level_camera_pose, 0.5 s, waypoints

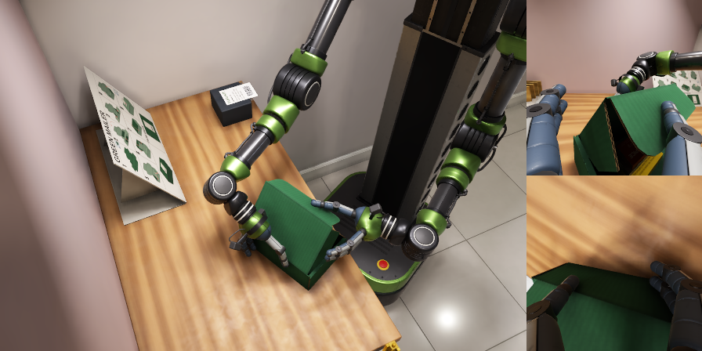R -6 1106 600, 27 94 -22, -78 34 52, 100, tips 0 -59 145, 12 58 147, -12 58 147. L 135 978 603, -98 -8 -17, -17 -1 99, 126, tips 0 76 145, 12 -74 146, -12 -74 146. Base. Camera 1158, -1 79 62, 100 1 0
R498777400527594478422534552100t500500500i500500500m500500500 L534745401402492483483499599126t500500500i500500500m500500500 B500500500

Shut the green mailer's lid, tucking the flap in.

R498777400527594478422534552101t500499500 L537759404403519483483500598121t500497501
